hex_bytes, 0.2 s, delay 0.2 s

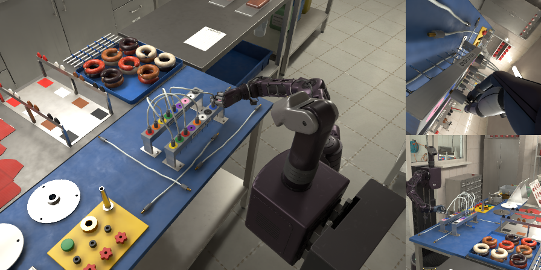R 43 933 1072, -86 24 45, -46 0 -89, 0, tips 12 33 105, 20 44 106, 5 39 106, -8 35 49, -18 34 44. Base. Camera 1077, 0 73 68, 100 0 0

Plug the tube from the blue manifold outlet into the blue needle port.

84C7FC80E800800800FEF80682E7E67F17DF7EB7F67E07E88008008007FB80F7F3800800800
